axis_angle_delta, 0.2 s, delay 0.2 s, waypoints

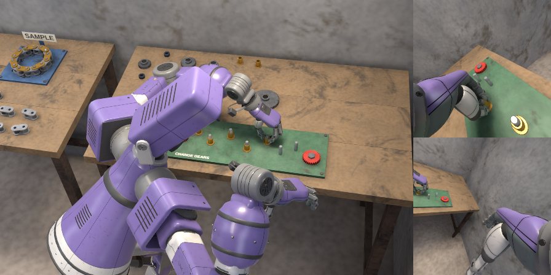R 320 -364 307, 0 0 -100, 100 0 0, 96, tips 15 -12 123, 21 106 124, 4 106 125, -13 107 122. L 538 57 40, 0 0 -100, -69 72 0, 10, tips 15 -33 124, 23 -58 125, 6 -59 125, -10 -44 55. Base. Camera -134 -956 1390, 27 61 -74, 88 -47 -6

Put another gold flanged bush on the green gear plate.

right position: 0.0 0.0 -0.1
left position: 0.0 0.0 -0.4; rotation: -0.27 -0.41 -0.87 0.6; gripper: 0.0; thumb: 0.1 -1.4 -0.4; index: -0.1 0.8 -0.3; middle: 0.0 0.6 -0.3; ring: 0.0 0.0 0.0
base: 0.0 0.0 0.0
